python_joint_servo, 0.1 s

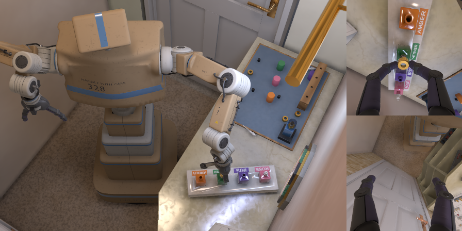R joints 159 28 -111 111 -84 59 75, 282 -226 1210, 0 0 -100, 0 100 0, 126, tips 0 -74 146, 0 74 147. L joints -50 138 29 93 -61 23 146, 401 452 964, -2 10 -100, -97 -23 0, 21, tips 0 17 146, 0 -20 146. Torso joints 507. Base. Camera 1000 289 2571, -47 -2 -88, -1 100 -2
right.servo_j([2.767, 0.485, -1.943, 1.945, -1.464, 1.025, 1.310])
right.gripper.move(0.126)
right.move_thumb(0.000, -0.074, 0.146)
right.move_index(0.000, 0.074, 0.147)
left.servo_j([-0.865, 2.415, 0.508, 1.629, -1.067, 0.403, 2.540])
left.gripper.move(0.021)
left.move_thumb(0.000, 0.017, 0.146)
left.move_index(0.000, -0.020, 0.146)
torso.move(0.507)
base.move(0.000, 0.000, 0.000)

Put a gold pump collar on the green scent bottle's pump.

left.servo_j([-0.897, 2.411, 0.510, 1.630, -1.043, 0.379, 2.551])
left.gripper.move(0.006)
left.move_thumb(0.000, 0.009, 0.143)
left.move_index(0.000, -0.007, 0.142)
